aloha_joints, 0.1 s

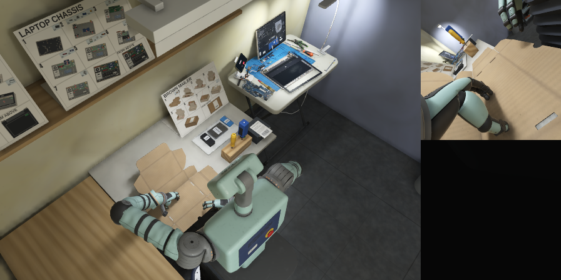R joints 11 51 -74 128 -59 -38 102, 262 -37 50, 46 49 -74, 51 53 67, 40, tips 13 13 104, 18 66 105, 4 66 105. L joints 93 41 -125 97 -24 6 100, 426 72 14, 0 0 -100, -11 99 0, 56, tips 13 -5 104, 18 -75 105, 4 -72 104. Torso joints 249. Base. Camera -245 435 1597, 43 -40 -81, -68 -74 1
[1.626, 0.720, -2.176, 1.695, -0.417, 0.107, 1.753, 0.70, 0.013, -0.005, 0.104, 0.018, -0.075, 0.105, 0.004, -0.072, 0.104, 0.195, 0.885, -1.294, 2.242, -1.030, -0.670, 1.772, 0.50, 0.013, 0.013, 0.104, 0.018, 0.066, 0.105, 0.004, 0.066, 0.105, 0.249, 0.000, 0.000, 0.000]

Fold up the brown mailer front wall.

[1.626, 0.704, -2.188, 1.681, -0.415, 0.110, 1.758, 0.70, 0.013, -0.005, 0.104, 0.018, -0.070, 0.106, 0.003, -0.077, 0.106, 0.198, 0.886, -1.294, 2.242, -1.024, -0.667, 1.771, 0.50, 0.013, 0.013, 0.104, 0.018, 0.066, 0.105, 0.004, 0.066, 0.105, 0.249, 0.000, 0.000, 0.000]
